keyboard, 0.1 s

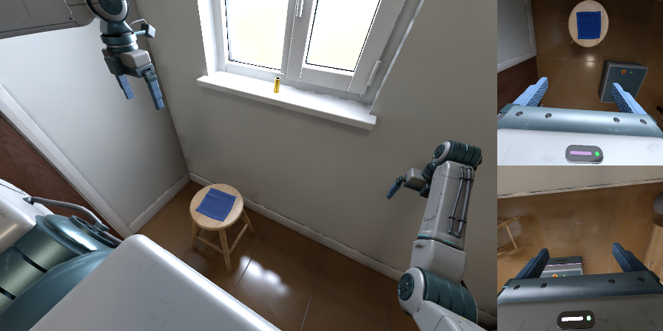R 543 550 380, 0 100 0, 87 0 -50, 110. L -290 248 512, 0 100 0, 87 0 -50, 110. Camera 1350, 0 70 71, 100 0 0

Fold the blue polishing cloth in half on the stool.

R> f3 L> f3
